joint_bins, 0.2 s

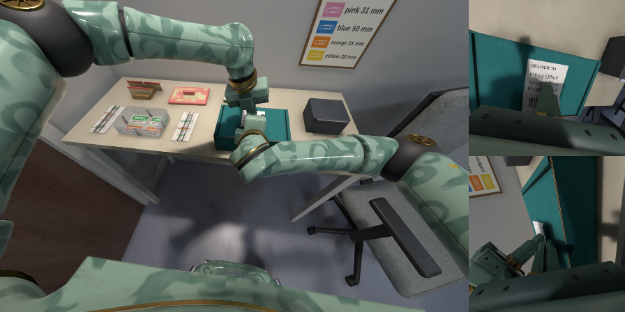R joints 85 15 -92 119 54 -128 50, 547 -3 92, 88 2 -48, -48 1 -88, 2. L joints 118 14 -110 80 130 -71 -101, 589 -5 89, 6 -28 -96, -2 -96 28, 0. Torso joints 195. Base. Camera 203 9 435, 56 7 -83, 12 -99 0

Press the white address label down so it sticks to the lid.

128 128 130 128 130 126 128 35 128 128 128 128 128 128 128 1 128 128 128 128
